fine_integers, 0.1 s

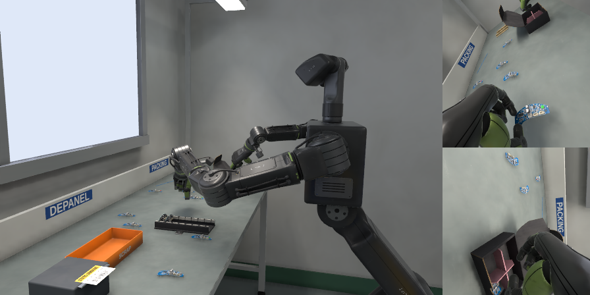R 405 -479 89, -3 -59 -81, 94 26 -22, 14, tips 17 26 107, 17 67 108, 6 43 74, -10 40 66, -22 39 59. L 546 -73 48, 0 0 -100, -29 96 0, 7, tips 18 -31 107, 18 -61 108, 6 -45 65, -10 -42 57, -22 -42 52. Base. Camera 98 1187 444, 24 -96 -14, -97 -24 1
40473,-47935,8870,15634,22070,-7474,1423,1725,2614,10682,1720,6732,10809,634,4342,7436,-1002,3998,6587,-2172,3904,5934,54572,-7345,4803,-4542,31058,23,707,1774,-3091,10651,1794,-6137,10755,614,-4459,6481,-1037,-4210,5721,-2175,-4152,5190,0,0,0

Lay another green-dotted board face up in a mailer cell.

40440,-42354,8631,15005,22994,-6938,1421,1723,2623,10680,1719,6726,10803,633,4349,7453,-1008,4020,6519,-2152,3901,5947,54581,-5476,5131,-4538,31070,42,385,1764,-3215,10545,1884,-5808,10567,616,-4468,6483,-1056,-4237,5719,-2136,-4152,5175,4,-1,0
